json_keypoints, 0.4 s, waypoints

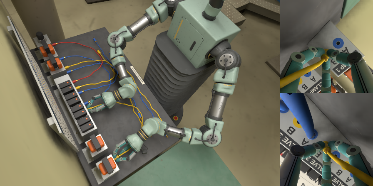R 649 -9 52, 93 -13 -34, 2 96 -29, 9, tips 0 -12 146, 11 6 147, -11 7 146. L 647 289 52, 93 14 -34, -3 96 29, 9, tips 0 9 145, 12 -6 146, -12 -8 145. Base. Camera 733 379 962, -36 -33 -87, -83 53 15
{"right": {"points": [536.8, 6.6, 92.8, 648.2, -22.5, 55.9, 648.9, 5.1, 47.5], "thumb": [0.0, -11.8, 146.5], "index": [10.8, 5.8, 146.9], "middle": [-11.0, 7.4, 146.5]}, "left": {"points": [535.0, 273.0, 92.4, 646.2, 303.1, 55.9, 647.2, 275.6, 47.5], "thumb": [0.0, 9.5, 145.3], "index": [11.7, -6.0, 145.8], "middle": [-12.3, -7.9, 145.3]}, "base": [0.0, 0.0, 0.000]}

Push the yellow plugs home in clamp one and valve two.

{"right": {"points": [548.7, 6.4, 91.9, 660.0, -28.5, 57.0, 661.0, 10.6, 45.2], "thumb": [0.0, 13.0, 131.5], "index": [-19.2, -10.9, 123.0], "middle": [18.9, -10.7, 122.5]}, "left": {"points": [547.0, 273.4, 90.5, 658.0, 307.7, 55.1, 659.3, 271.8, 44.3], "thumb": [0.0, -12.4, 131.6], "index": [-17.4, 9.5, 124.0], "middle": [16.2, 9.3, 124.5]}, "base": [0.1, 0.0, 0.000]}
